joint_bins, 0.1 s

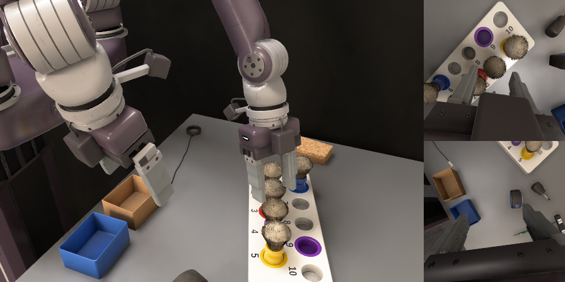R joints 24 -2 40 113 34 35 62, 347 -238 242, 12 29 -95, 91 -41 -1, 94. L joints -28 55 7 82 12 22 -28, 524 -72 130, 18 -18 -97, -71 -71 0, 57. Torso joints 875. Camera 550 -590 545, -22 82 -53, 97 26 0

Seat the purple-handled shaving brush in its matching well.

128 128 128 128 128 128 128 255 128 135 128 122 128 127 128 156 128
